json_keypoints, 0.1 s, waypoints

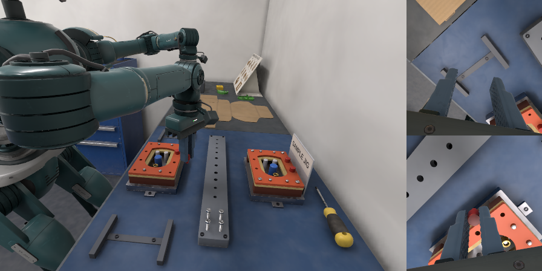R 453 -60 904, 1 -1 -100, -51 -86 0, 14. L 407 284 976, 0 0 -100, 60 -80 0, 42. Base. Camera 519 -551 1202, -5 90 -43, 100 7 4
{"right": {"points": [452.2, -59.2, 1024.2, 461.7, -45.1, 904.1, 444.3, -74.9, 904.2]}, "left": {"points": [407.4, 284.1, 1096.4, 425.5, 259.5, 976.3, 388.6, 308.9, 976.4]}, "base": [0.0, 0.0, 0.000]}

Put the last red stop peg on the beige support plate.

{"right": {"points": [438.3, -46.5, 1022.8, 443.2, -36.9, 902.8, 432.9, -54.5, 902.8]}, "left": {"points": [408.1, 283.3, 1097.0, 426.5, 259.0, 976.9, 389.3, 308.2, 977.1]}, "base": [0.5, -0.3, 0.000]}
